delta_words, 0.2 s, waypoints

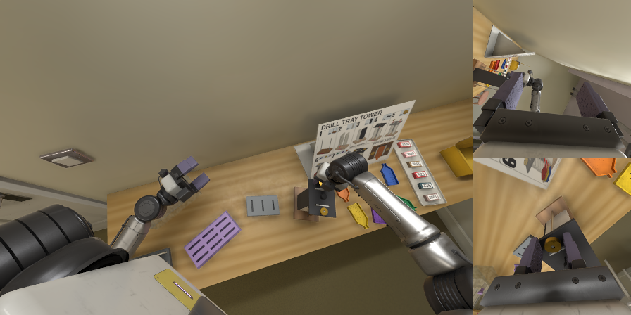R 326 677 181, 1 100 0, 84 0 -54, 38. L -120 549 184, 76 -4 65, -21 -96 18, 94. Base. Camera 866, 0 92 39, 100 0 0

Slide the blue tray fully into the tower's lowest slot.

R right 0 tipaway 0 L right 1 tipaway 0 B500500500
